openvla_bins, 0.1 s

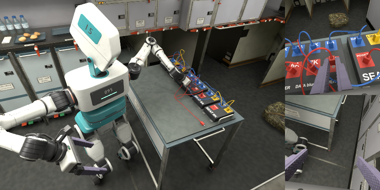R -192 258 718, 52 38 77, 54 55 -64, 128. L 411 -77 1391, 70 31 64, 38 60 -70, 15. Base. Camera 1728, 1 -77 -64

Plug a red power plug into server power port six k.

128 128 128 128 128 128 255 128 130 129 128 128 128 0 128 128 128
